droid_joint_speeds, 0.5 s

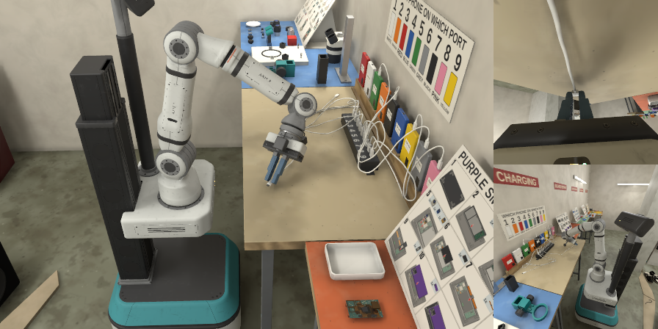R joints 13 5 117 -42 82 -53, 362 -222 30, -41 -58 -70, 82 -57 -1, 11. Torso joints 236. Base. Camera 280 -1175 772, 1 81 -59, 100 -2 -1

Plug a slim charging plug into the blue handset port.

[-0.03, -0.03, -0.12, 0.05, 0.11, -0.05, 1.00, 0.000, 0.000, 0.000, 0.000]
